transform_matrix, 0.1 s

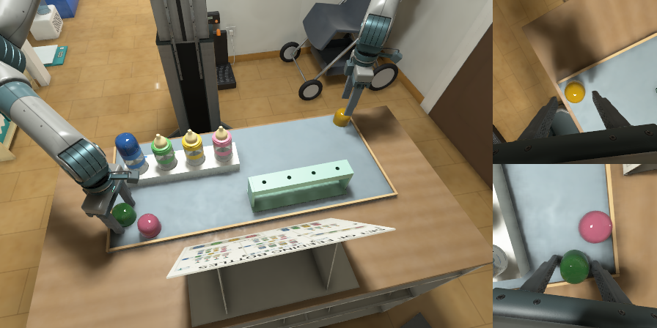R 674 -178 24, 0 0 -100, 97 -23 0, 76. L 370 555 95, 0 0 -100, 97 -22 0, 76. Base. Camera 1077 115 764, -59 8 -80, 12 99 1
right matrix: 0.227 0.974 -0.004 0.674 0.974 -0.227 -0.003 -0.178 -0.004 -0.003 -1.000 0.024; gripper: 0.076
left matrix: 0.223 0.975 -0.001 0.370 0.975 -0.223 0.000 0.555 0.000 -0.001 -1.000 0.095; gripper: 0.076
base: 0.000 0.000 0.000

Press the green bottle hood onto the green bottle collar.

right matrix: 0.228 0.974 -0.002 0.675 0.974 -0.228 -0.003 -0.178 -0.003 -0.001 -1.000 0.024; gripper: 0.036
